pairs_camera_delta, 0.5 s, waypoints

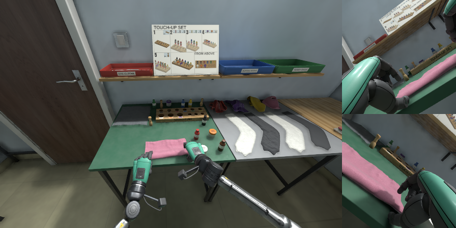R 84 206 612, -12 45 89, -22 -88 41, 28, tips 15 17 124, 15 76 125, 7 44 74, -10 41 66, -22 39 59. L -101 225 580, 8 -2 100, -4 100 3, 21, tips 15 -22 125, 15 -72 125, 6 -44 74, -10 -40 66, -22 -39 60. Base. Head 0 28. Camera 1296, 0 -81 -59

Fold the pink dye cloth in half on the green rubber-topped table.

R: position x=-2 y=-3 z=+10 rotation rx=-7.8 ry=+1.8 rz=-1.0 grip=+2 thumb thumb_x=+0 thumb_y=-2 thumb_z=+0 index index_x=+0 index_y=+0 index_z=+0 middle middle_x=+0 middle_y=-1 middle_z=+0 ring ring_x=+0 ring_y=+0 ring_z=+0 little little_x=+0 little_y=+0 little_z=-1 | L: position x=+0 y=+0 z=+1 grip=+2 thumb thumb_x=+0 thumb_y=+2 thumb_z=+1 index index_x=+0 index_y=+0 index_z=+0 middle middle_x=+0 middle_y=+0 middle_z=+0 ring ring_x=+0 ring_y=+0 ring_z=+0 little little_x=+0 little_y=+0 little_z=+0
